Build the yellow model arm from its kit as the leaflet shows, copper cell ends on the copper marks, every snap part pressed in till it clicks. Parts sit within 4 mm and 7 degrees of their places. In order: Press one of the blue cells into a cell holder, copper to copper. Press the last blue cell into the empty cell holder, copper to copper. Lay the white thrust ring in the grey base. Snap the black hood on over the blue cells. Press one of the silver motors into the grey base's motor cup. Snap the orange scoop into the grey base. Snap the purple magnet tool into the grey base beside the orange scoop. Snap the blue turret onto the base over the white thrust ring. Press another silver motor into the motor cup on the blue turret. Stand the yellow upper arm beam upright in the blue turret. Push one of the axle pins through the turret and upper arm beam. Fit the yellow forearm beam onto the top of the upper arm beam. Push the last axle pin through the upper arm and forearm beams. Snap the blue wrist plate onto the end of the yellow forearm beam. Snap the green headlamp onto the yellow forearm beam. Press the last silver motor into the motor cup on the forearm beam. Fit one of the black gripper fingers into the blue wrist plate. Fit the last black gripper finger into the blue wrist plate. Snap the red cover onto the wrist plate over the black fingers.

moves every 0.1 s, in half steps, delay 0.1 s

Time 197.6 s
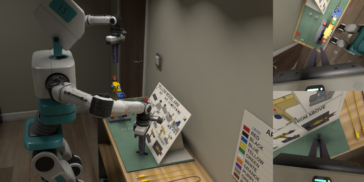C524 R512721557500600500470500405011e467628503 L469643689500600500436500423017e404587725

R494428513500468500500
R490414520500452500500e493470498
R485410531501444502500e497466503
R481412538501442502500e504468511
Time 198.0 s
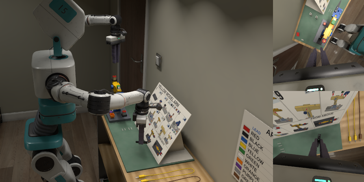C524 R510703562500600501503501400011e466622502 L469643689500600500436500423017e404587725

R479416543501442502500
R476418548500444500500
R474424553500444500500
R473428558501444502500
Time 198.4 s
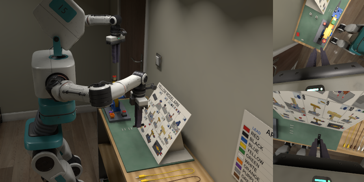C524 R505685573500600501545501411011e468615506 L469643689500600500436500423017e404587725

R471432563501444502500
R468436566502444499500e517464543
R465444571502444499500e516462547
R463450576503444501500e518466553
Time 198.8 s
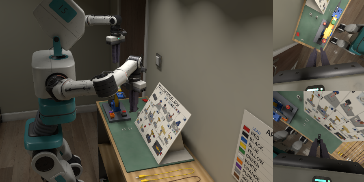C524 R498671587500600501579501438011e472608516 L469643689500600500436500423017e404587725

R462458579503444501500
R460464581502444499500
R459474584502444499500
R458484586502444499500
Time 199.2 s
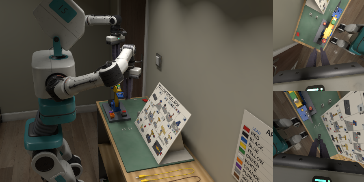C524 R489663606499600502598501478011e477602531 L469643689500600500436501423017e404587725

R460496586502444499500
R461508583504446499500e512494572
R467522569504452499500
R476532548502462499500
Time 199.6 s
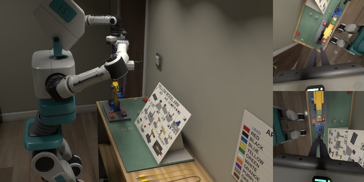C524 R481664623499600502598500519011e480601546 L469643689500600500436500423017e404587725

R488534525503478501500
R496528508503492501500
R500516500502498499500
hold
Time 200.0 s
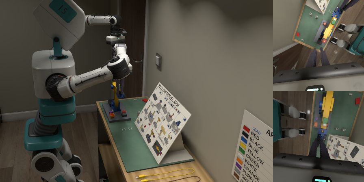C524 R479670627499600504596500529011e482604549 L469643689500600500436501423017e404587725

hold
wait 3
R499502498500502500500
R499504496500504500500
R499506498
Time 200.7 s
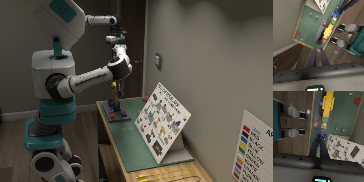C524 R479671626499600504596500528011e482604549 L469643689500600500436500423017e404587725

R500508500
R498510501
R498510501
R500510500
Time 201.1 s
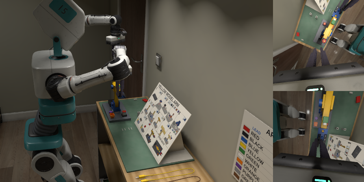C524 R479672626499600504596500527011e482605549 L469643689500600500436500423017e404587725

R500510500
R500510500
R500512500
hold
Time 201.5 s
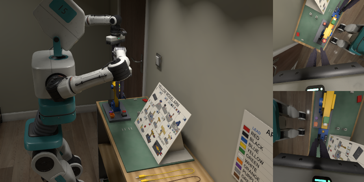C524 R479675626499600504596500527011e483606549 L469643689500600500436500423017e404587725

hold
hold
R500500500500500500515
R500500500500500500505
hold
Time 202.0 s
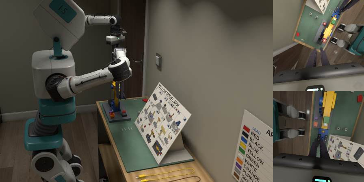C524 R479675626499600504596500527011e483606549 L469643689500600500436500423017e404587725

hold
R500490500 L501508502500506500540
R501466497498504501500 L501528504499518498540
R508444487498512501500 L508554510500532494540
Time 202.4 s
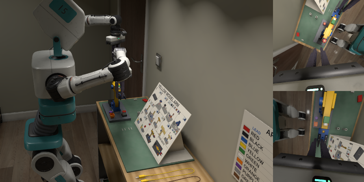C524 R479674626499600504596500527016e483606549 L469643689500600500435500424017e404587725

R522428465498526501500 L517576518501546491540
R535424443497536499500e477466453 L527586522501554491530e505540528
R544432430497538499500e477472445 L536584526504554492500
R548442424496538501500e479484444 L541580528506554492500
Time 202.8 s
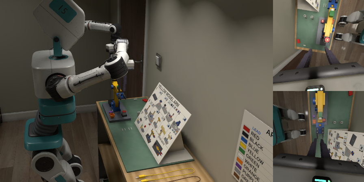C524 R485658617500600502600500506016e478598539 L474661693506600500412505453058e406597732

R549448422496538501500e480490448 L546578529507556491500
R549454426496534499500e480492454 L551574531507556491500
R541462435497530499500 L553568530510554492500
R531472449497524499500 L555564532513554494500
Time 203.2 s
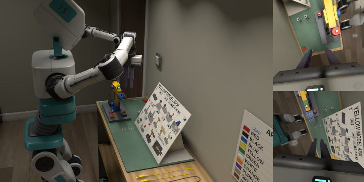C524 R494648602500600501598500481016e474597531 L483676699512599501401512489058e409604734

R522482465497516499500 L559560530513554495500
R512488481498508501500 L559558530513554495500
R504494494498504501500 L559554530516554497500e537526485
L562552532518554498500e540526480
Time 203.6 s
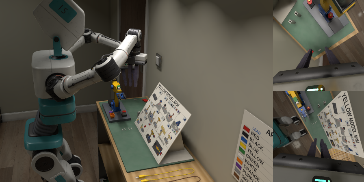C524 R499643593500600500595501468016e472597527 L497692706516599505408514536058e419613731

L563550529518554498500e543528477
L564548526519554500500e543530472
R500500500 L567546528519552500500e546532467
L564546525517542500500
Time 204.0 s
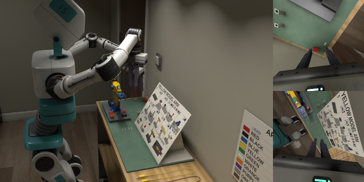C524 R499643594500600500595500468016e472597527 L511703713520597511431506572058e429620725

L557544523511524501500
L541540515506508500500
L522532507
L507520502
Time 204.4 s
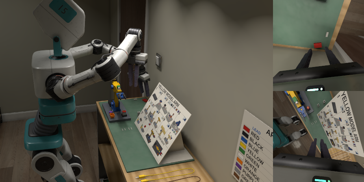C524 R499643594500600500595500468016e472597527 L521712717520597514443500582058e436627719

hold
L500502500
hold
hold
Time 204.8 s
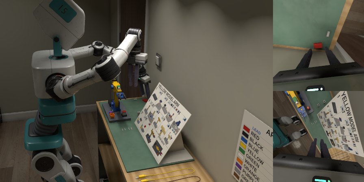C524 R499643594500600500595500468016e472597527 L522715717521597515443500582058e437629718

hold
L499508498500502500500
L499518498500504500500
L500530500
L500536500500502500500
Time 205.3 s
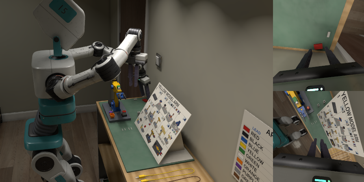C524 R499643594500600500595500468016e472597527 L522717717521597515444500583058e437630719

L499528498
L502518499500500500472
hold
L500502500
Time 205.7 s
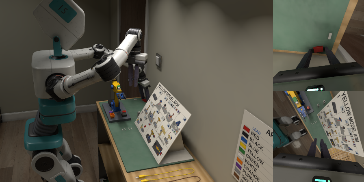C524 R499643594500600500595500468016e472597527 L522723717521597514445500583058e438634718

hold
hold
hold
L499496498500502500500
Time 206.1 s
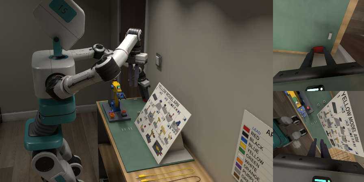C524 R499643594500600500595500468016e472597527 L522723717521597514445500583042e437634718

L499474496500506500500
L498446494501512502500e492466507
L492420482500528506500e488452508
L484406467501542510500e487448506
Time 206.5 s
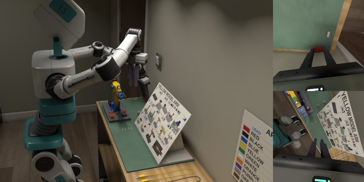C524 R499643594500600500595500468016e472597527 L521712715521597512455499589042e436627720

L480404454501546510500
R500500500 L475406447499548511500
L473412440499548509500
L469416435499548509500
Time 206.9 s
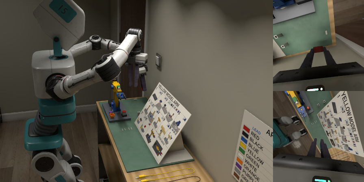C524 R499643594500600500595500468016e472597527 L517693705518598507486496599042e433619721

L466422427499548509500e491458493
L465428423498548507500e494460489
L463434418499548504500e496468489
L462440414498548505500e498474488
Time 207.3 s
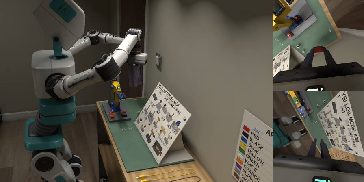C524 R499643594500600500595500468016e472597527 L508675687515599499527496596042e430609719

L460446410497550503500e503474484
L460454408497550503500
L457462405497548503500
L456468403496548501500
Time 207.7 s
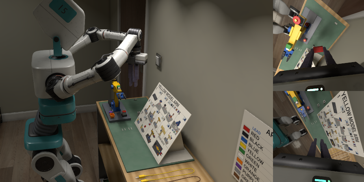C524 R499643594500600500595500468016e472597527 L499664666511599493561499579042e431604716

L455476401496548499500
L455484399496548499500e514490474
L454494397494548500500e517492471
L455504401493546498500e520502472
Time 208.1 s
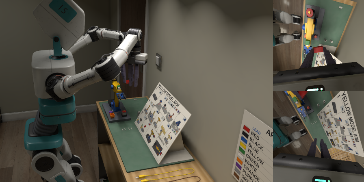C524 R499643594500600500595500468016e472597527 L488660644508599486586500551042e434602710

L461520418495542498500e520512478
L470534438495534498500e518518485
L484534465496520499500
L495528491498508501500
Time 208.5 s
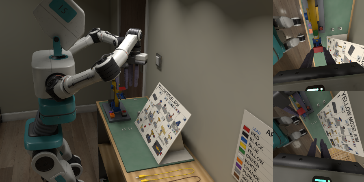C524 R499643593500600500595500468016e472597527 L481666630505598482596500528042e438605706

L501516502
L501506502
hold
hold
hold
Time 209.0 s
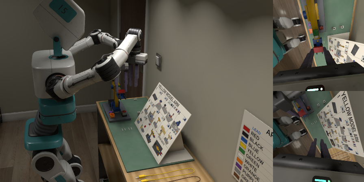C524 R499643594500600500595500468016e472597527 L481668630505598482596501527042e438606706

L500502500
L500506500
L501510502
L501512502499500498500
L500510500
